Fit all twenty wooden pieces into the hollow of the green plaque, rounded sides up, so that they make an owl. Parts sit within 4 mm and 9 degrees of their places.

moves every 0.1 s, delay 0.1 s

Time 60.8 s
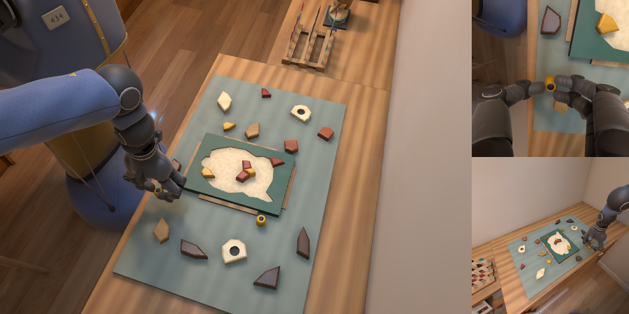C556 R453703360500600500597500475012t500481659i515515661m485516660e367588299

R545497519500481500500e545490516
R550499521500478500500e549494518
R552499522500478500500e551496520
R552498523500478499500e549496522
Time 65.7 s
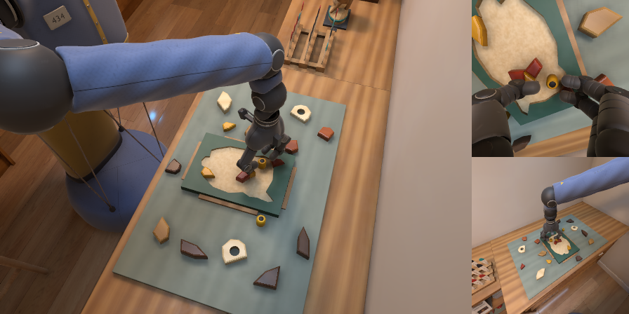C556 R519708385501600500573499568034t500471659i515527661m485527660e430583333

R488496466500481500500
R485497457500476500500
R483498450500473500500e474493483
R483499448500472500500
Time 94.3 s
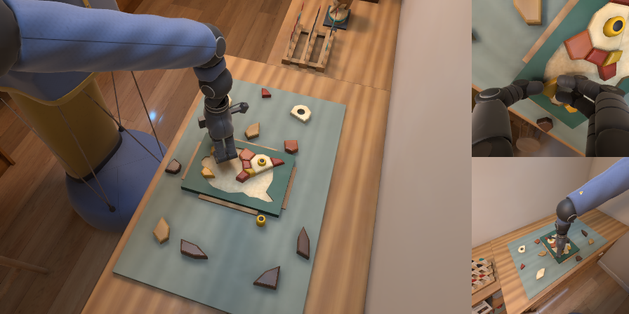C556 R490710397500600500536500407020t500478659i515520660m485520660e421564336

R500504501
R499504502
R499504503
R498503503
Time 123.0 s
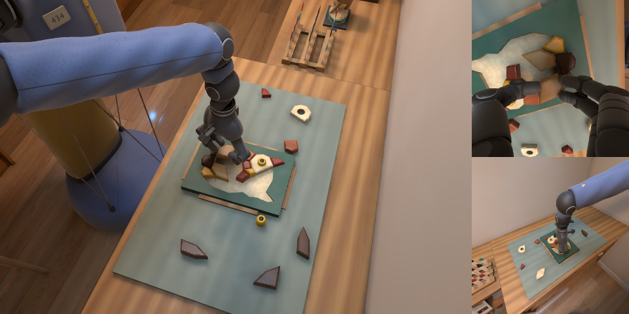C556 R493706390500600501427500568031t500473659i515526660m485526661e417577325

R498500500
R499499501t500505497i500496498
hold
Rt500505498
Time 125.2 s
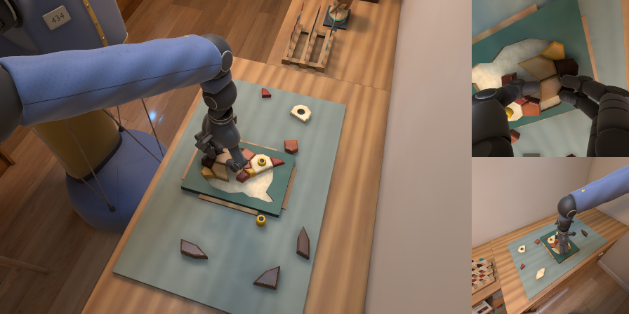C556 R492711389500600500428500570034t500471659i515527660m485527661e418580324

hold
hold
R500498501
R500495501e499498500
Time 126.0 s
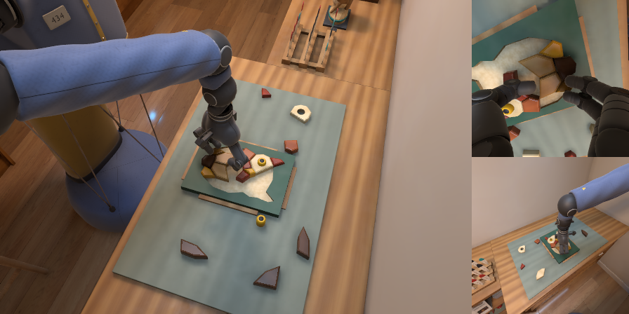C556 R492709390500600500428500569047t500464659i515533660m485534661e417578325

R500494538500493500500e519497516
R500496550500490500500e527497523
R500498559500489500500e533498530
R500499564500488500500e535499534
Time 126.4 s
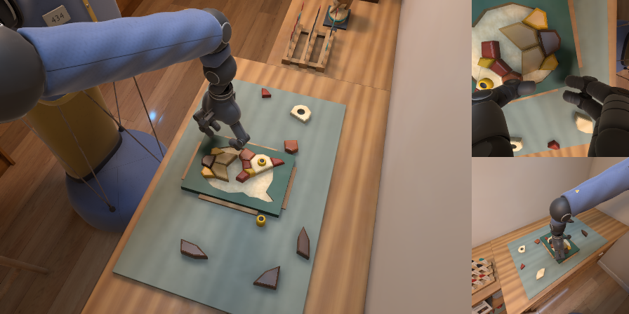C556 R492707407500600500420500561047t500464659i515533660m485534661e425576332

R500500566500488500500e536500537
R500501565501488500500e535501538
R500503559501489500500
R500505549501491500500
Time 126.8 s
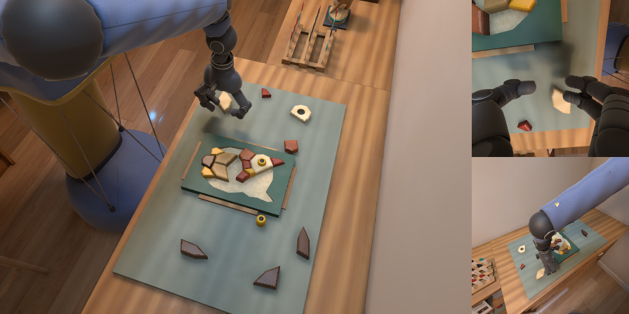C556 R492707434500600500411500546047t500464659i515533660m485534661e440574348

R500505538500493500500
R500504525500495500500
R499503515
R499501506501499500500
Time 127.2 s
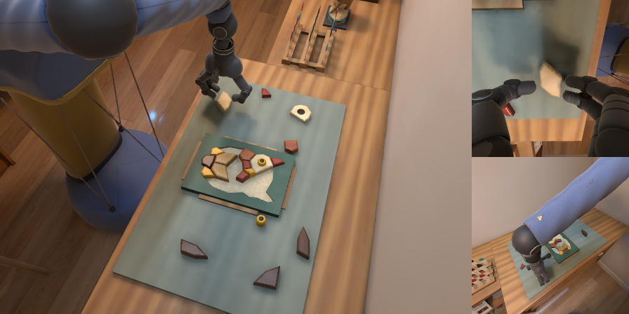C556 R493710448500600499407500537047t500464659i515533660m485534661e450576360

hold
hold
hold
R500500501
R500502500500501500500
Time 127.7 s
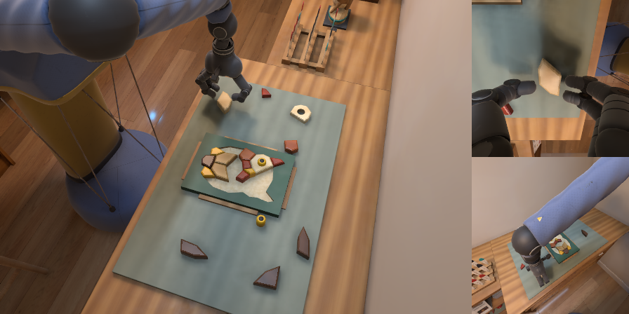C556 R492710448500600500407500537047t500464659i515533660m485534661e450577360

R500505499
R499506499
R499507500
R500506501e502503502
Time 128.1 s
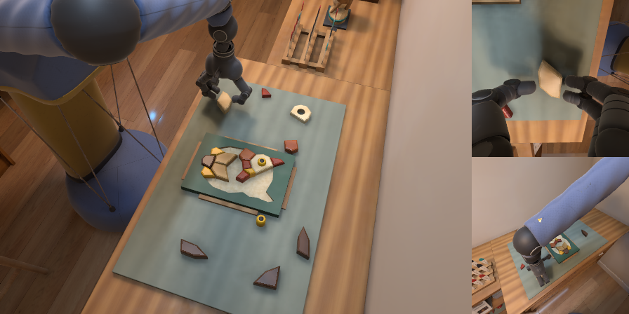C556 R493712448500600500407500538047t500464659i515533660m485534661e451578360

R500504502
R500501502
hold
hold
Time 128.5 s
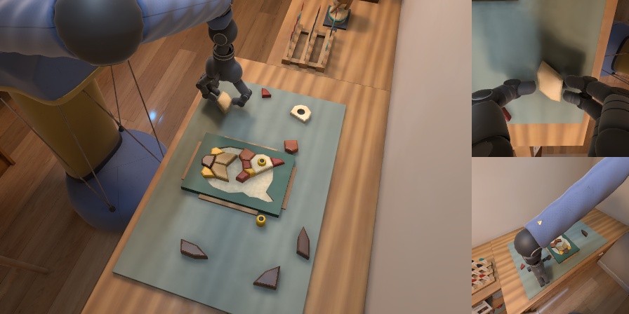C556 R493714448500600500407500538047t500464659i515533660m485534661e451579360

hold
R499500501t500503500i500496500m500495500
Rt500504500i500495500
Ri500495500m500494500
Rt500505500i500496500
R500497502t500504499i500498500m500498499
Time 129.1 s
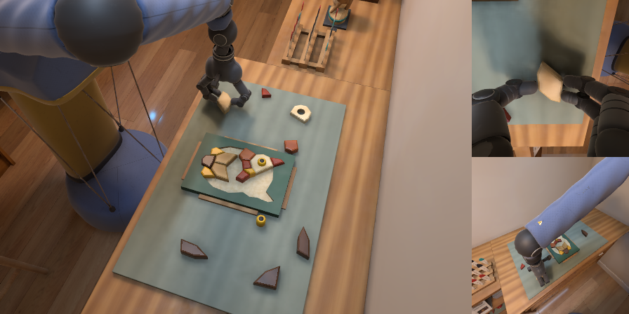C556 R492715448500600500407500538039t500468659i515529660m485529661e451579360

R500495502t500507497i500496498m500495497
R500492501t500509496i500494497m500493497
R500491501t500508496
hold
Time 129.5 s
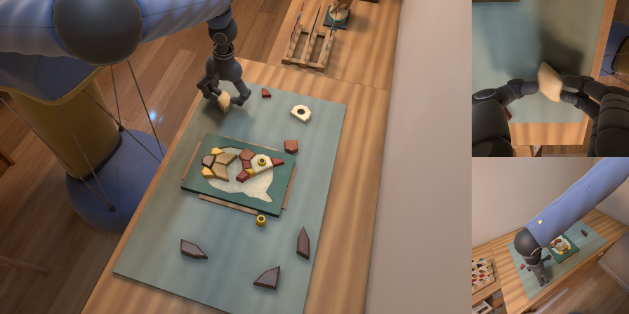C556 R493713448500600500407500538037t500469659i515529660m485528660e451578360

hold
R499499501t500507497m500494498
Ri500494498
R499498501
R500494502
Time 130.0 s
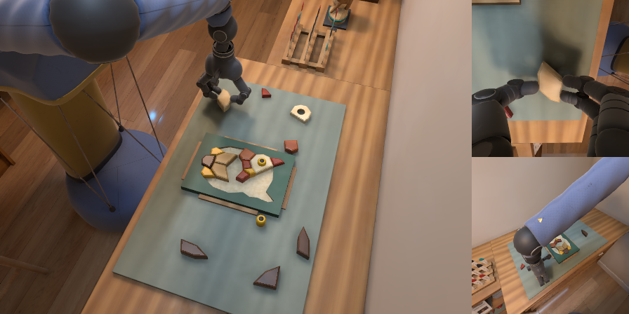C556 R492712448500600500407500538037t500469659i515529660m485528660e450577360

R500490501i500495498
R500484498t500506497m500495498
R500482494499501500500
R502483484499503500500
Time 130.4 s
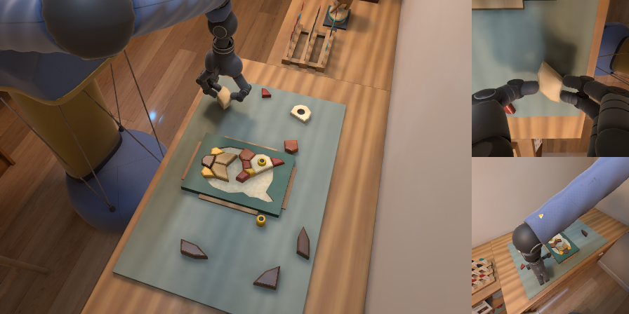C556 R493707447500600500407500538037t500469659i515529660m485528660e449575359

R503487474500505500500
R505492461500507500500e478498472
R506497452500508500500e476500470
R506499447500509500500e474503468
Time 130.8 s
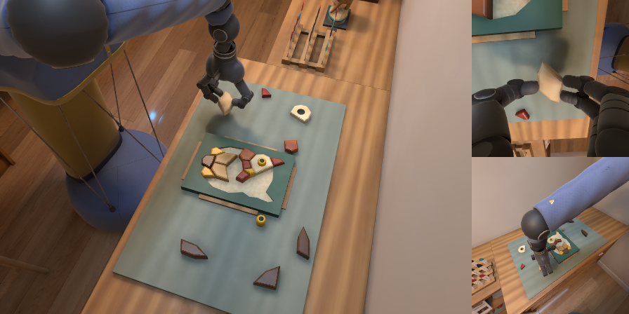C556 R494703434500600500411500545037t500469659i515529660m485528660e442572352

R507499445500510500500e473505467
R507499443499510500500e473506469
R507499443499510500500e474505472
R506500445499510500500
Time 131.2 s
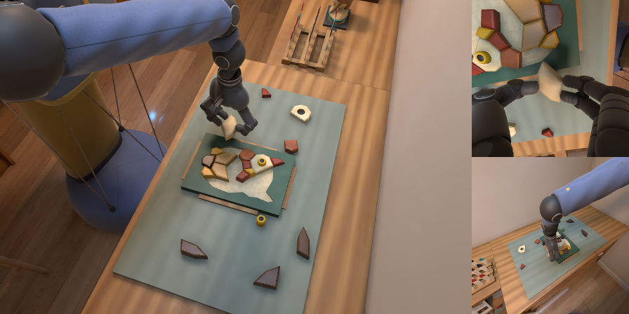C556 R497703410500600500418500557037t500469659i515529660m485528660e430573338

R507499447499509500500
R505501455499507500500
R505501463499506500500
R503501476499505500500
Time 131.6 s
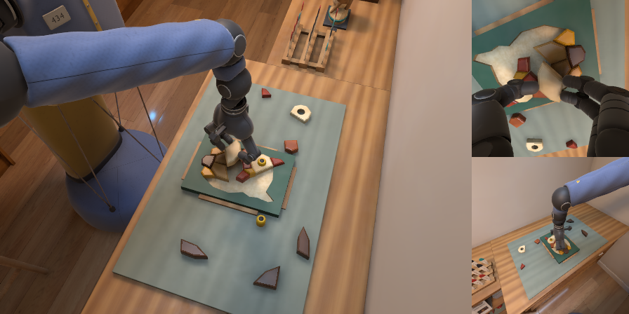C556 R500704389500600501425499567037t500469659i515529660m485528660e420576328

R502501486e495502495
R500500495e498500499
hold
hold
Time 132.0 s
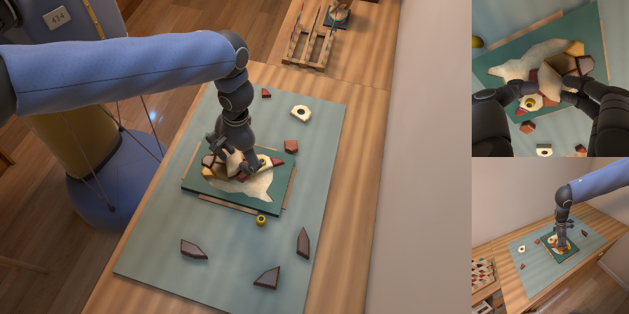C556 R501704383500600500428500569037t500469659i515529660m485528660e418576326

R500498501
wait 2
R500499502
R500500502
R500502502500499500500
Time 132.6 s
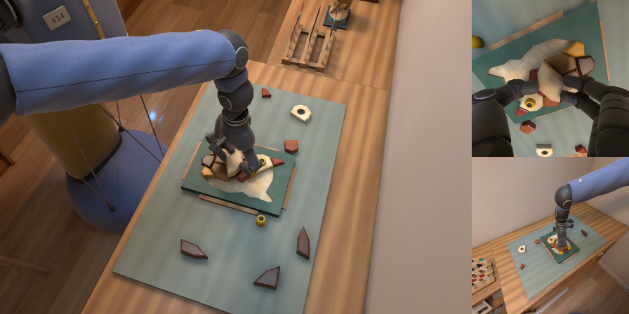C556 R501704383500600500428500569037t500469659i515529660m485528660e418576326

R500504501
R499505501
R499505501
R499504502
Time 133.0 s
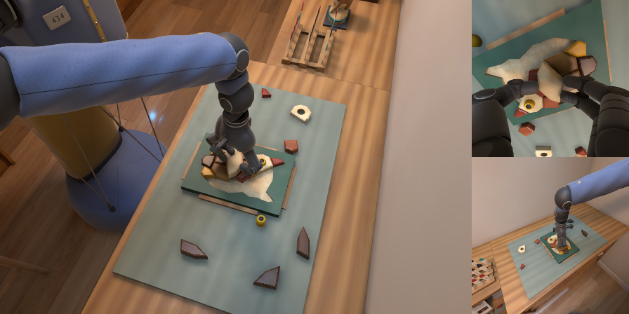C556 R501706383500600500427500568037t500469659i515529660m485528660e418577326

R500504502
R500505501
R499505501
R499504501
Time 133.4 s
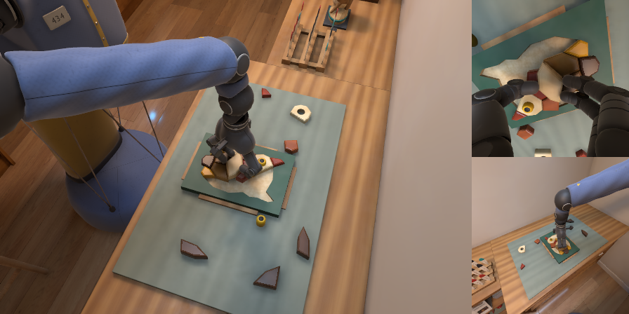C556 R501709383500600500427500568037t500469659i515529660m485528660e419579326

R500502501
hold
R500499502
hold
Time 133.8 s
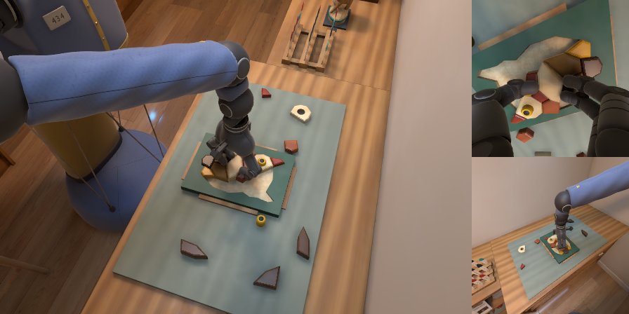C556 R501710383500600500427500569037t500469659i515529660m485528660e419580325

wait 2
Rt500504498i500497498m500497499
Rt500501500i500499500m500499500
Rt500499500i500501500m500501500
Rt500498500i500502500m500502500
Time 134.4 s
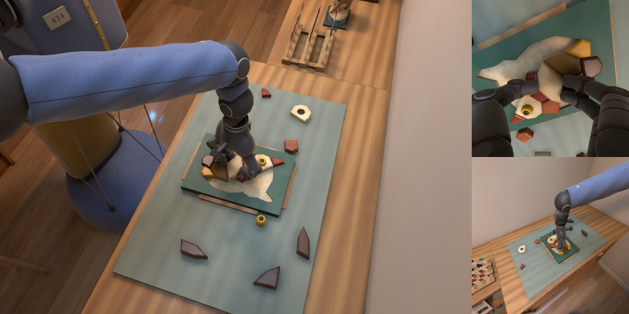C556 R501710383500600500427500568037t500469659i515529660m485528660e419580326

hold
Rm500502500
R499498501
R499495501
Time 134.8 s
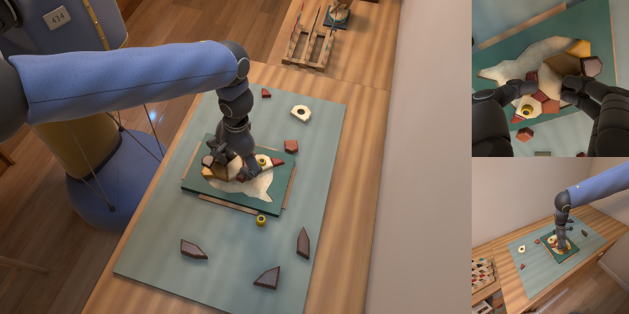C556 R501710383500600500427500568040t500468659i515531660m485530660e419580326

R500492502500501499500
R501492505500503499500
R503493511500507500500
R506494521500513500500e514500511
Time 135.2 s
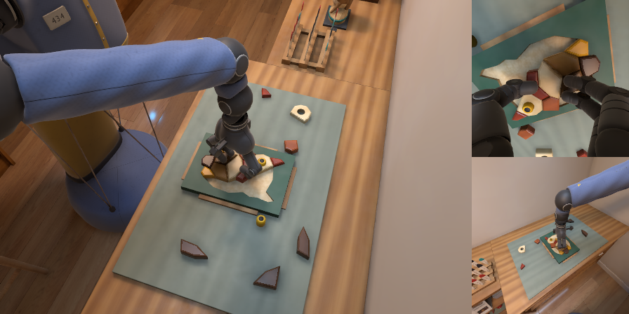C556 R501708383501600500429500570041t500467659i515531660m485531661e419579325

R510495531499521500500
R514497542499529500500
R516499550500534500500
R518499555500538500500e536514527
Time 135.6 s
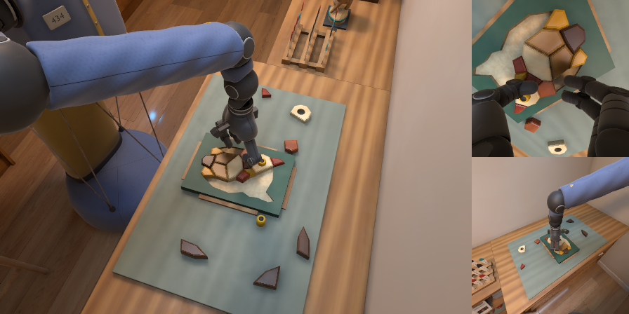C556 R505707395500600500451501587041t500467659i515531660m485531661e427580331

R518499556500540500500e536512530
R519499558500540500500e536514532
R518499558500540500500e535516533
R518499558500540500500e533516534
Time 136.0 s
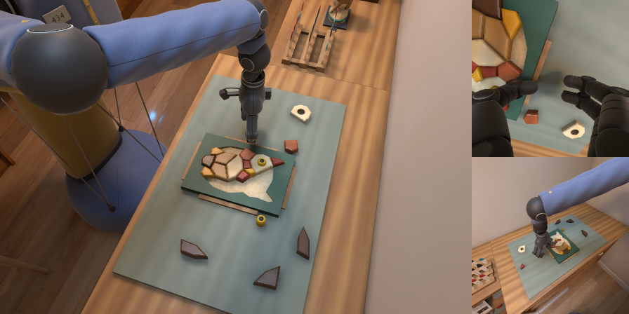C556 R513707418500600499505501600041t500467659i515531660m485531661e442585344

R518499556500539499500e531504542
R518501556500539499500e529500545
R517502553500537499500e525493546
R514505544500531500500e520497539
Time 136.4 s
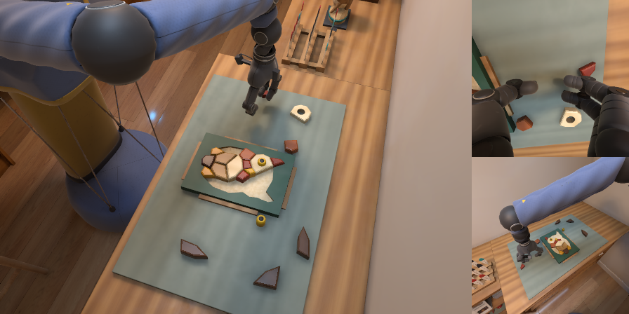C556 R521707441500600499559501581041t500467659i515531660m485531661e456587362

R511505533501523499500e515505527
R507505521501515499500
R503503512500509499500
hold
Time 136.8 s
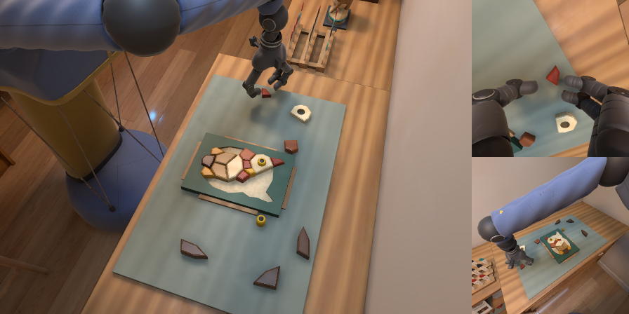C556 R526710456500600500584500555041t500467659i515531660m485531661e462587375

R499500503500501500500
hold
R500499501
R500499501t500506499i500495500m500494499
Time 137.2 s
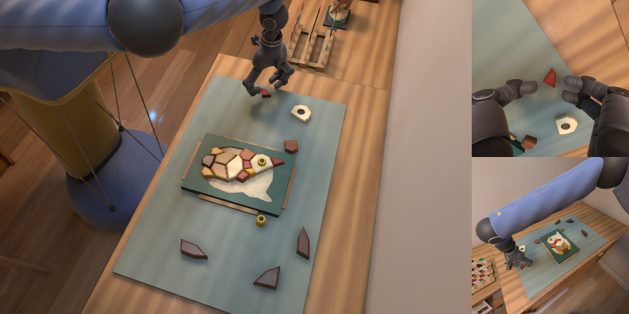C556 R526710457500600500586500552041t500467659i515531660m485531661e463588376

R499501500
R498504500i500495500m500495500
R499507500t500500499i500499500m500499500
R499508501t500503499i500498499m500498499
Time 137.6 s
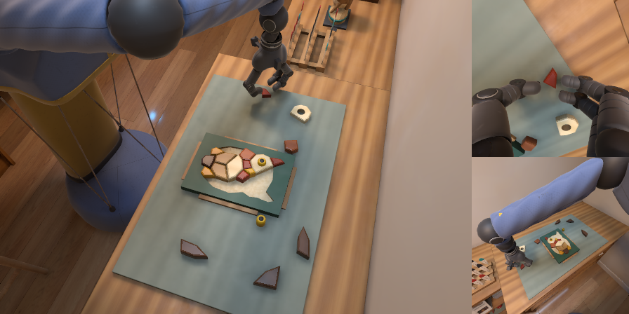C556 R526712457500600500585500552031t500473658i515526660m485526660e463589376

R500508501t500498500i500499500m500499500
R500507501t500502499i500496499m500496499
R500505501t500500501i500499501m500500501
R499503501t500502500i500499500m500499500
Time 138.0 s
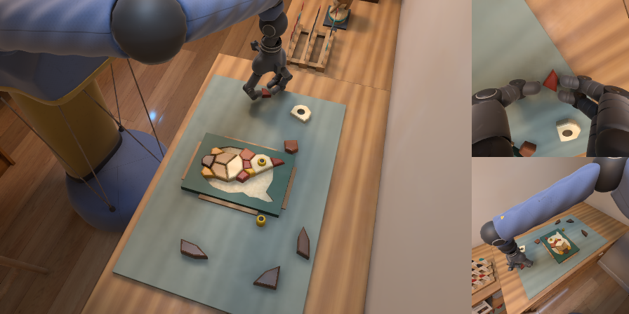C556 R526715457500600500585500552028t500473658i515524659m485524659e464591375

Rt500500501i500501501m500501501
Rm500501500
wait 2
Rt500505500i500495500m500495500
Rm500495500
Rt500505500i500495500
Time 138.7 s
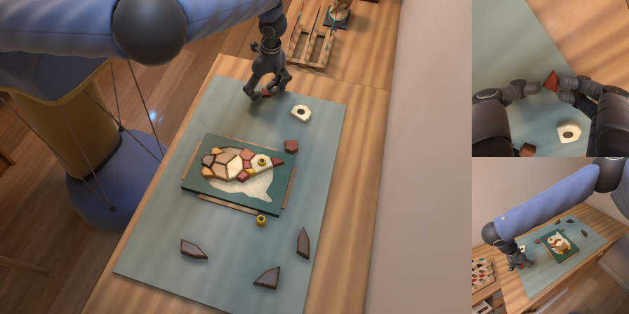C556 R526716457500600500585500552027t500474658i515524660m485524660e464592375

Rt500503500i500496500m500496500
Rt500499499i500499499m500499499
Rt500504497i500495498m500495498
Rt500509494i500492495m500492495
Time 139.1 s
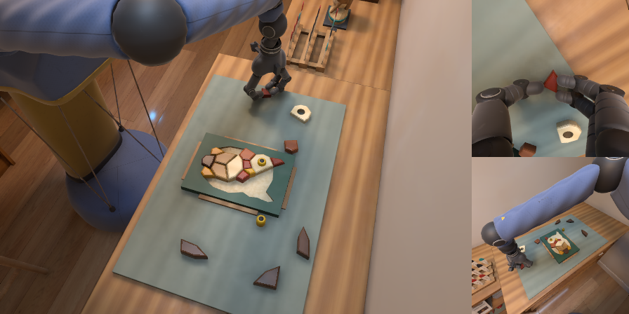C556 R526716457500600500585500552020t500478659i515520661m485520660e464592375

Rt500510495i500492496m500492496
R500498501t500511495i500491496
R500496501t500510495i500492497m500492497
R499494501t500509495
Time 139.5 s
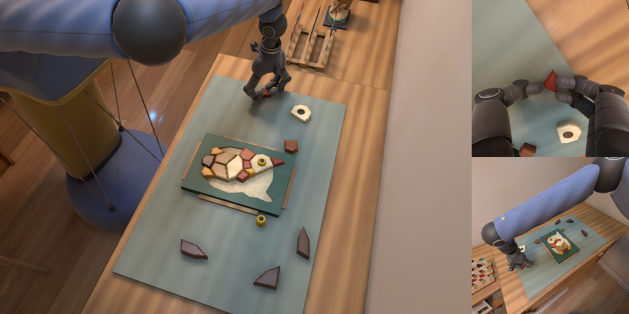C556 R526716456500600500585500552019t500477659i515519660m485519660e464592375

R499492502i500493497m500493497
R500492502t500508496m500494497
R500495501i500494497
Rm500494498
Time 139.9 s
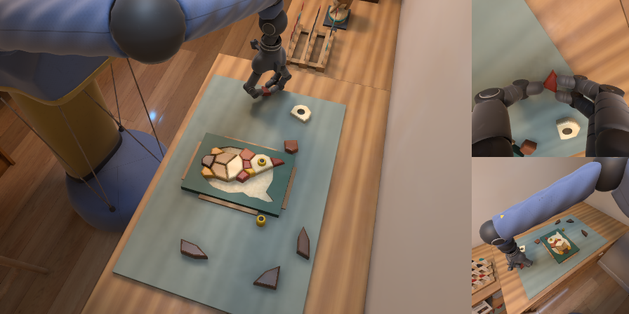C556 R526713457500600500585500552019t500477659i515519660m485519660e464591375

Rt500507496
Ri500495498m500495498
R500497502
R500493502
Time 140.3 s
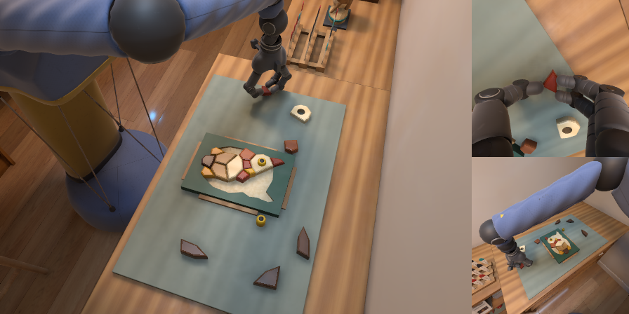C556 R526713456500600500585500552019t500477659i515519660m485519660e464591375

R499488500500499500500e497492499
R499483498500497500500t500506497e495488497
R499482493500492500500e493486495
R499485486500484500500
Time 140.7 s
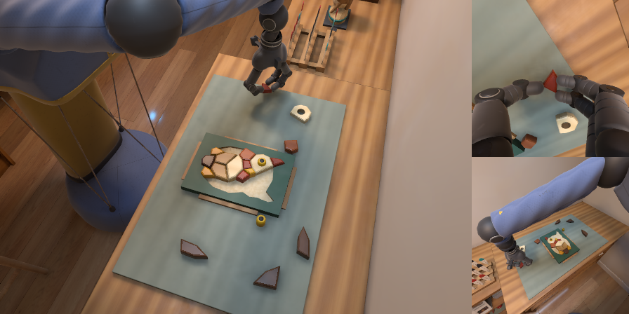C556 R526709456500600500584500554019t500477659i515519660m485519660e462587375

R499489477500474500500
R498493469500464500500
R497497464500458500500e484483483
R497499462500456500500e483481484
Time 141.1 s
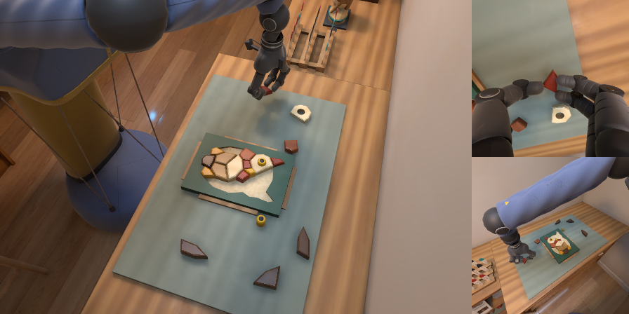C556 R525704447500600500560500580019t500477659i515519660m485519660e457581370

R497499462500455500500e483482485
R497499462500454500500e484484486
R497499461500454500500e484485487
R497499461500455500500e484485488
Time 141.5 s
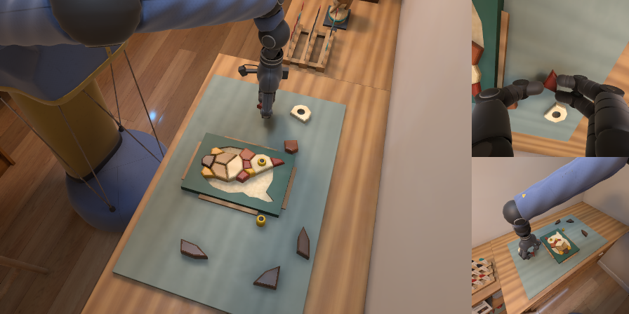C556 R524704431500600500500500600019t500477659i515519660m485519660e450572363

R497499461500455500500e485485490
R497498461499455500500e486485492
R497498462499455500500e486485494
R497499462500455500500e487486495
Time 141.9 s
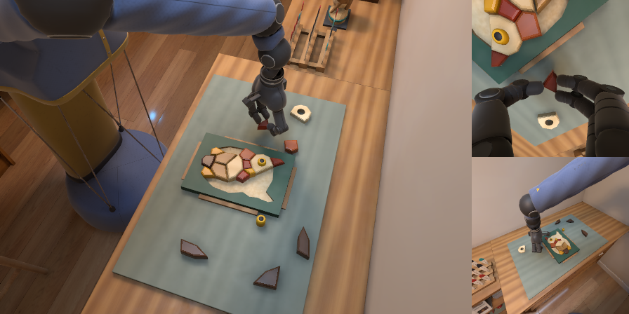C556 R523704413500600500439500579019t500477659i515519660m485519660e443565358

R497499461500455499500e487486495
R497499462500455499500e488486497
R497498462500455500500
R497498462500455500500
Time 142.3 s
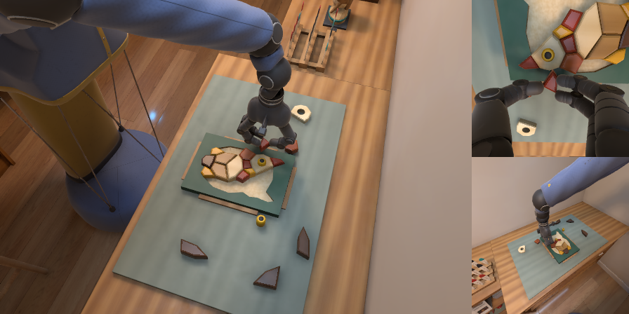C556 R522705397500600501403500526019t500477659i515519660m485519660e436558356

R497498461500454499500
R497500460500453499500e493488503
R497501462499455499500e496491504
R497503465499458500500e496503492
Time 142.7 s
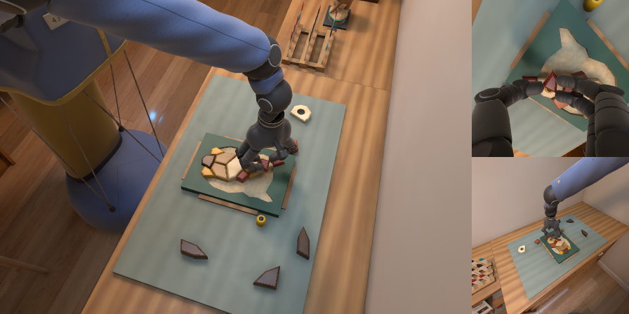C556 R521705380500600501408501460019t500477659i515519660m485519660e432552356

R498506469500462500500e496513482
R498510471500468500500e497519478
R498510480499476499500e498521479
R498508488499484499500e498521480
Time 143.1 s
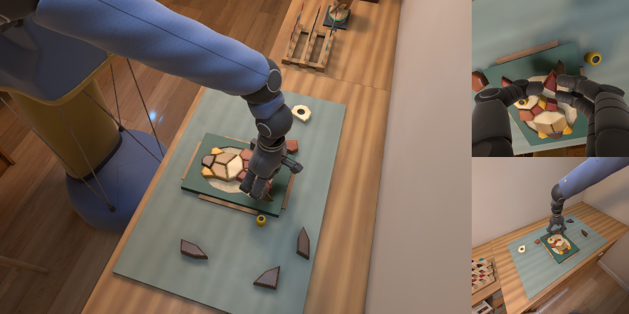C556 R520708366500600501443501418019t500477659i515519660m485519660e430555351

R499503495499491500500e500515487
hold
hold
hold
